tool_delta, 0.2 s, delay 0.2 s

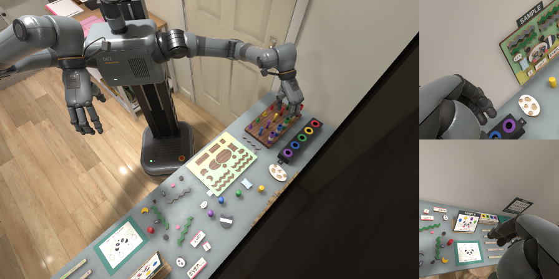R -344 506 409, 0 100 0, 8 0 -100, 96, tips 17 -13 122, 29 106 123, 6 107 125, -18 107 121. L 282 708 570, -10 99 -6, -56 0 83, 28, tips 17 -25 123, 26 -69 125, 6 -69 124, -13 -40 67. Base. Camera 967, -2 85 53, 100 3 0

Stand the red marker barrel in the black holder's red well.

R500500500500500500500t500500500 L302517547505491449501t500500500i500500500m500500500r500500500
